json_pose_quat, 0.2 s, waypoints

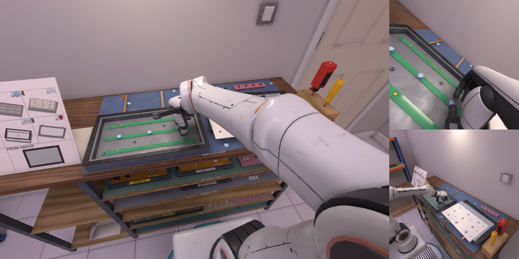R 531 101 25, 5 1 -100, 99 14 5, 8, tips 24 45 155, 25 88 157, 9 62 104, -14 56 91, -30 56 84. Base. Head -11 46. Camera 20 141 538, 68 -14 -72, -20 -98 0
{"arm": {"position": [0.531, 0.101, 0.025], "rotation": [0.015, 0.655, 0.755, 0.018], "gripper": 0.008, "thumb": [0.024, 0.045, 0.155], "index": [0.025, 0.088, 0.157], "middle": [0.009, 0.062, 0.104], "ring": [-0.014, 0.056, 0.091], "little": [-0.030, 0.056, 0.084]}, "base": [0.000, 0.000, 0.000], "head": [-0.200, 0.801]}

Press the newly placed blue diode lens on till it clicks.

{"arm": {"position": [0.524, 0.100, 0.028], "rotation": [0.014, 0.655, 0.755, 0.018], "thumb": [0.024, 0.046, 0.155], "ring": [-0.014, 0.057, 0.093]}}
